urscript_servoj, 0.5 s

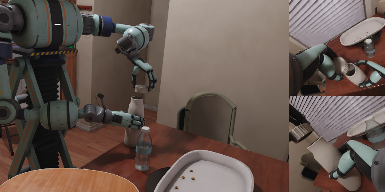R joints 9 8 -45 94 -152 20 -120, 457 152 871, 0 94 -34, 100 0 0, 74, tips 16 3 125, 21 92 126, 4 93 125, -12 92 121. L joints 87 54 -97 135 44 -86 94, 465 186 1021, 1 -1 -100, -99 -17 0, 58, tips 15 -11 125, 21 -84 125, 4 -83 125, -13 -78 122. Torso joints 480. Camera 1022 -782 1306, -47 84 -28, 86 51 9
servoj([0.1546, 0.1447, -0.7897, 1.6400, -2.6450, 0.3554, -2.0932]) # right
rq_move(59) # right
set_thumb([0.016, 0.003, 0.125]) # right
set_index([0.021, 0.092, 0.126]) # right
set_middle([0.004, 0.093, 0.125]) # right
set_ring([-0.012, 0.092, 0.121]) # right
servoj([1.5104, 0.9481, -1.6883, 2.3576, 0.7623, -1.4990, 1.6491]) # left
rq_move(102) # left
set_thumb([0.015, -0.011, 0.125]) # left
set_index([0.021, -0.084, 0.125]) # left
set_middle([0.004, -0.083, 0.125]) # left
set_ring([-0.013, -0.078, 0.122]) # left
set_torso([0.480])

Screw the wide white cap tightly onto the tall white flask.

servoj([0.1542, 0.1432, -0.7891, 1.6400, -2.6463, 0.3569, -2.0930]) # right
rq_move(97) # right
set_thumb([0.016, 0.017, 0.125]) # right
set_index([0.021, 0.087, 0.126]) # right
set_middle([0.004, 0.087, 0.125]) # right
set_ring([-0.012, 0.089, 0.121]) # right
servoj([1.4651, 0.7981, -1.6799, 2.3360, 0.7513, -1.6421, 1.8221]) # left
rq_move(140) # left
set_thumb([0.016, -0.025, 0.123]) # left
set_index([0.020, -0.076, 0.125]) # left
set_middle([0.004, -0.079, 0.125]) # left
